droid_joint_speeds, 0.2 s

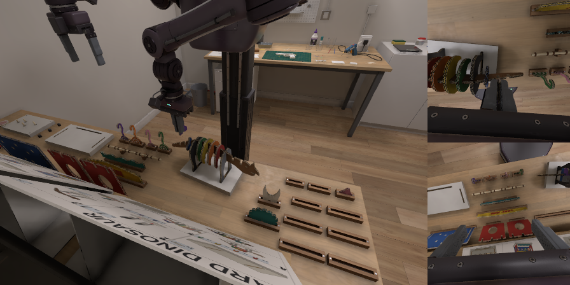R joints -17 134 24 120 -67 35 143, 412 -303 425, 0 0 -100, 0 100 0, 110. L joints 91 4 -110 101 -70 -3 3, 355 -46 194, 0 -1 -100, -7 -100 1, 6. Torso joints 857. Base. Camera 798 323 586, -68 -36 -64, -43 90 -5

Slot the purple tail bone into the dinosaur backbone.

[0.00, 0.00, 0.00, 0.00, 0.00, 0.00, 0.00, 0.00, 0.01, -0.04, 0.00, -0.01, -0.03, 0.00, 0.03, 1.00, 0.000, 0.000, 0.000, 0.00]
